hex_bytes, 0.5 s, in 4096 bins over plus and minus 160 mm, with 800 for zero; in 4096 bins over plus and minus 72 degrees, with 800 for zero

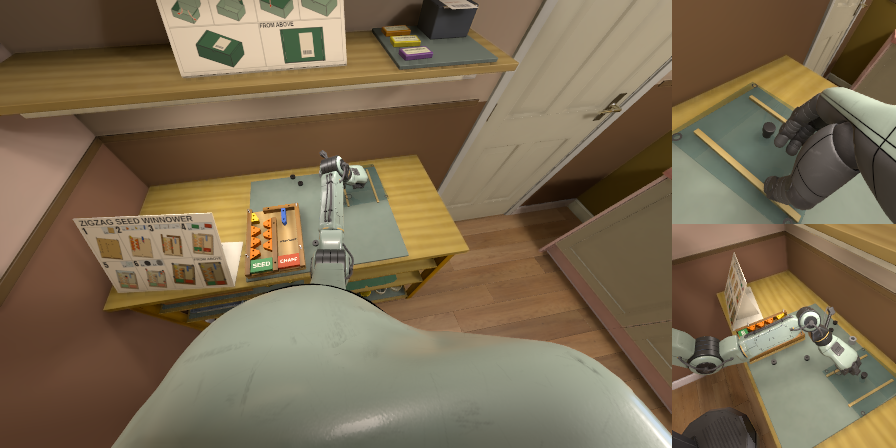R 63 742 700, -13 96 26, 90 1 43, 40, tips 20 26 148, 31 86 150, 8 86 150, -13 48 79. Base. Head -20 57. Camera 830, 0 84 55, 100 0 0

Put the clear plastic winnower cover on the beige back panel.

958B438B479E84B926A69800800800800800800800800800800800800800800800800800
